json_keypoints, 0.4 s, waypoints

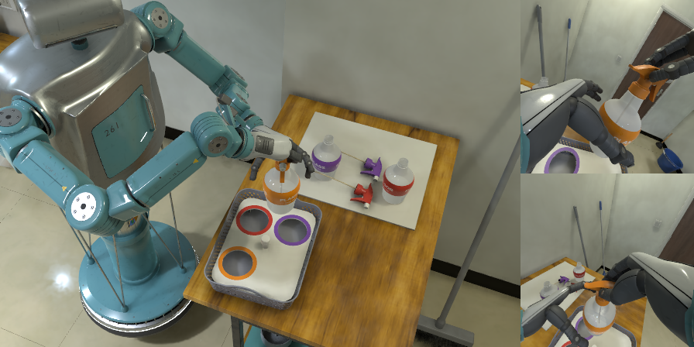R 574 33 1219, -12 52 -85, 95 31 5, 11, tips 15 43 123, 21 67 125, 4 71 124. L 570 57 1113, 54 -76 -35, -82 -57 -5, 96, tips 15 20 119, 21 -121 114, 4 -112 122. Base. Camera 963 -708 2151, -32 55 -77, 86 51 0
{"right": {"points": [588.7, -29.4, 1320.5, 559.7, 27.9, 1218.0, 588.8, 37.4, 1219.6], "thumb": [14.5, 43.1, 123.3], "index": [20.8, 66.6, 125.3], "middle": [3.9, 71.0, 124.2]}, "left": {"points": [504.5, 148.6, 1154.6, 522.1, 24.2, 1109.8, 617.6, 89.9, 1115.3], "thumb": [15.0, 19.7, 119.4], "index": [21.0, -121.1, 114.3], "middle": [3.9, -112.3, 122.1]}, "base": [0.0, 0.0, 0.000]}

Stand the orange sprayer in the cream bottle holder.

{"right": {"points": [564.0, -57.4, 1284.4, 550.1, 4.6, 1182.1, 569.8, 7.7, 1183.2], "thumb": [18.5, 55.1, 119.3], "index": [20.2, 54.8, 122.1], "middle": [3.9, 69.0, 124.2]}, "left": {"points": [479.0, 184.0, 1172.2, 496.5, 59.7, 1127.4, 592.0, 125.2, 1132.8], "thumb": [15.0, 18.4, 119.4], "index": [21.1, -112.5, 120.1], "middle": [3.6, -112.8, 122.5]}}
